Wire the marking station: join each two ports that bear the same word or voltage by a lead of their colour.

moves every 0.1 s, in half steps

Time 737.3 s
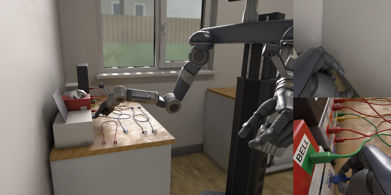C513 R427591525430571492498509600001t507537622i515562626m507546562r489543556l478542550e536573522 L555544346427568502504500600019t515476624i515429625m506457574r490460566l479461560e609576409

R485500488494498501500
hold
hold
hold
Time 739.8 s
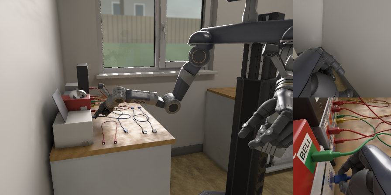C513 R427591525429571496500506600000t505539622i516562626m507546562r489543556l478542550e535573522 L554544345427568502504500600019t515476624i515429625m506457574r490460566l479461560e609576409

R508500501
R510500501500498500500
R510500499
R508498501t512525491i504473488r500500499
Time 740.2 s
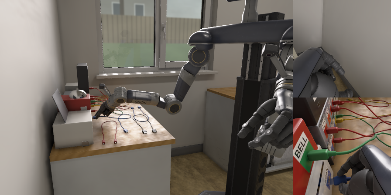C513 R428592524430571495499506600001t504536623i517558626m507546562r489543556l478542550e537574522 L554544345427568502504500600019t515476624i515429625m506457574r490460566l479461560e609576409

Rt512517496i502481493
Rt512515497i502483494
Rt512516496
Ri503482494
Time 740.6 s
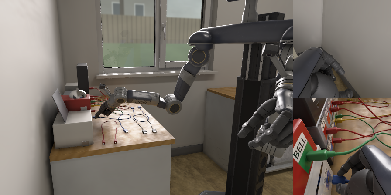C513 R428592525430571495499506600005t509533625i516559626m507546562r490543555l478542550e537574522 L554544346427568502504500600019t515476624i515429625m506457574r490460566l479461560e609576409

hold
hold
hold
R504498503502494500500
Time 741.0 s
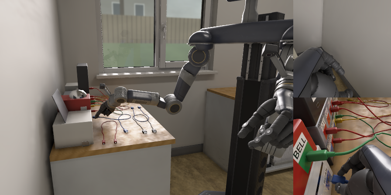C513 R428592525430571495499506600005t511533625i515560627m507546562r490543555l478542550e537574522 L554544345427568502504500600019t515476624i515429625m506457574r490460566l479461560e609576409

R507498505502488498500e513504512
R509498505502486498500
R507498505502488500500
R504498503502492500500
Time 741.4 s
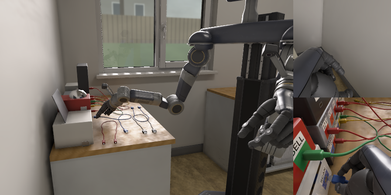C513 R430592526431571490490504599005t511533625i515560627m507546562r490543555l478542550e541575523 L554544346427568502504500600019t515476624i515429625m506457574r490460566l479461560e609576409

hold
R502498500
hold
hold
R502496500503494496500
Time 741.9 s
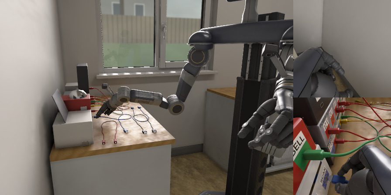C513 R430592526431572489488504599005t511533625i515560627m507546562r490543555l478542550e541576523 L554544345427568502504500600019t515476624i515429625m506457574r490460566l479461560e609576409

R500496500507490493500
R498496498507492495500
R496498497
R494498497
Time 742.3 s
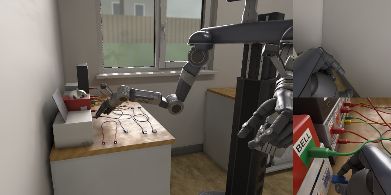C513 R429591525434574488484501599005t511533625i515560627m507546562r490543555l478542550e540575524 L554544346427568502504500600019t515476624i515429625m506457574r490460566l479461560e609576409

R492500499
R494500497498502500500
R496498497496504499500
R495498495496506499500t506522493i504477491
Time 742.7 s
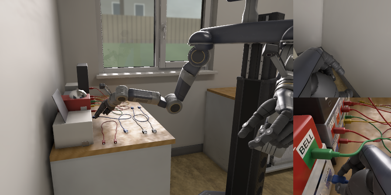C513 R427591525434574489486503599005t510533624i515560627m507546562r490543555l478542550e538574524 L554544346427568502504500600019t515476624i515429625m506457574r490460566l479461560e609576409

R495498495494506499500t507525491i505474489
R494500497494504499500t508528489i506471487
R494500497496502499500t508531487i506469485
R495500495t509533486i507466483
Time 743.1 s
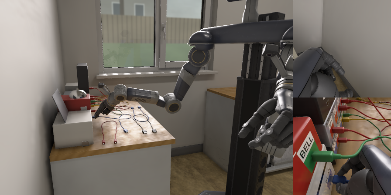C513 R427591525434575488489506599004t509534624i516560626m507546562r490543555l478542550e537573524 L555544346427568503504500600019t515476624i515429625m506457574r490460566l479461560e609576409

R495500495t509535485i507465482
Rt510534485
hold
hold
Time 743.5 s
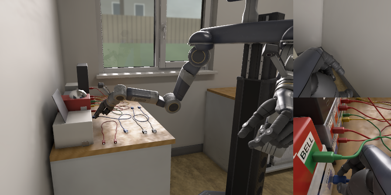C513 R427591525434575489490506599003t507535624i516560626m507546562r490543555l478542550e536573524 L554544346427568502504500600019t515476624i515429625m506457574r490460566l479461560e609576409

R495498489504502503500t511535484i507464481
R496498487506504503500i507463480
R493502493500498500500t512536483
R488504496494492499500
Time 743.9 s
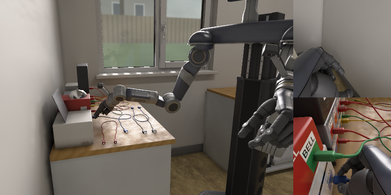C513 R426592525434575490491505599002t506536623i516560626m507546562r490543555l478542550e535573523 L555544346427568502504500600019t515476624i515429625m506457574r490460566l479461560e608576409

R489502490500496500500i507462480
R490498483508502503500
hold
R487500488500496502500
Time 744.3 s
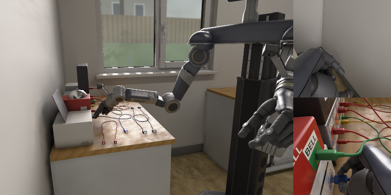C513 R426591525434575494493502600001t505538623i516561627m507546562r490543555l478542550e535573523 L555544346427568503504500600019t515476624i515429625m506457574r490460566l479461560e608576409

R487502490
R487502488498494502500
hold
hold
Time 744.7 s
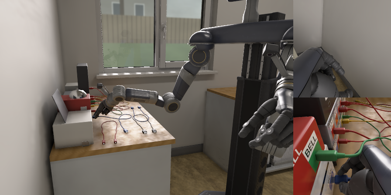C513 R426591525434575492492503600000t504538622i516561627m507546562r490543555l478542550e535573523 L555544346427568502504500600019t515476624i515429625m506457574r490460566l479461560e608576409

R493500495500498500500
R498498500498500500500
R500498500
R500500498
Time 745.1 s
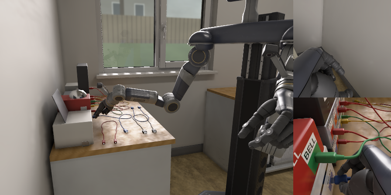C513 R426591525434575492492504600000t504538622i516561627m507546562r490543555l478542550e535573523 L554544345427568502503500600019t515476624i515429625m506457574r490460566l479461560e608576409

R501502496500498500500
hold
hold
hold
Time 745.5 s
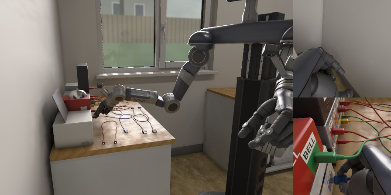C513 R426591525434575492492504600000t504538622i517561627m507546562r490543555l478542550e535573523 L554544345427568502504500600019t515476624i515429625m506457574r490460566l479461560e608576409

R501500494t514532485
R505500495502498502500
R507502495
R508500499t515529488i505466483
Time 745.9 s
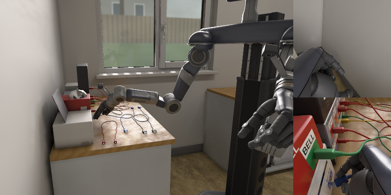C513 R427592525434574492491503600000t497539620i518554625m507546562r490543555l478542550e536574523 L554544345427568502504500600019t515476624i515429625m506457574r490460566l479461560e609576409

R512498504t517521494i503476489
R512498504t521512499i501489495
R508498503t519506501i500501501
Rt507502500i499503502
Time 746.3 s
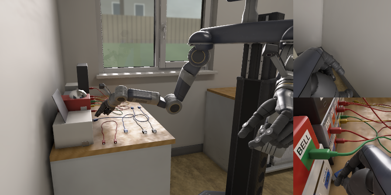C513 R429592525434574492491503600000t509552618i520536618m507546562r490543555l478542550e538574523 L554544345427568502504500600019t515476624i515429625m506457574r490460566l479461560e609576409

Rt508506498i500499500
Rt508509496i501496497m500499500
R504498501t509513494i502493495
R512498504t509515492i502491493
R521494507i502492495
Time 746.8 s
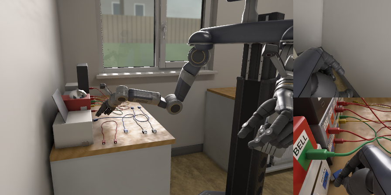C513 R430591526434574492491503600000t509554617i520534616m507545562r490543555l478542550e539575523 L554544345427568502504500600019t515476624i515429625m506457574r490460566l479461560e609576409

R531478510500496500500
R535458513500494500500e523508509
R529432512500492502500t509513494e508500515
R519412511500488502500
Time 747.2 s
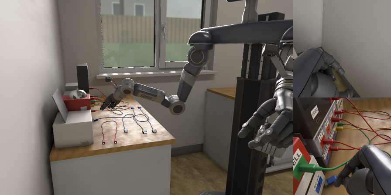C513 R436580528434574489486503599000t509555617i520534616m507545562r490543555l478542550e543576524 L554544346427568502504500600019t515476624i515429625m506457574r490460566l479461560e608576409

R515402510500486500500
R513402510500486500500
R513402510500488502500
R515404510500486502500t509513493e466474528
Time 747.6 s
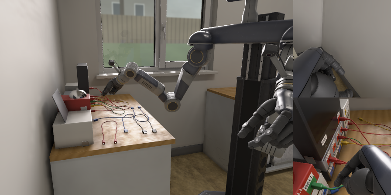C513 R439559530434573482476503597000t509555618i520534616m507545562r490543555l478542550e537573528 L554544345427568502504500600019t515476624i515429625m506457574r490460566l479461560e608576409

R524418517500476502500e486480532
R531440526499468504500e510492532
R538468531499460504500
R542490532499454504500t508506498i500499500m500501498r500501498l500501499
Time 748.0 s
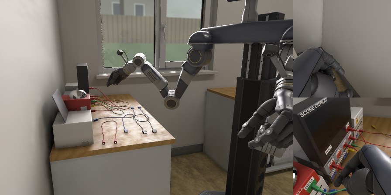C513 R446549535440572465452502588000t509555617i520534616m507545562r490543555l478542550e539571535 L554544346427568503504500600019t515476624i515429625m506457574r490460566l479461560e609576409

R544502534497452506500t506498503i499506503l500501498
R542510534497454506500t505490506i498513505m500501498r500501498
R535538527499462506500t505489507i499515505m500499500r500500501l500500501
R526572518499472504500t505491505i499512505m500498503r500499503l501498503e546528460
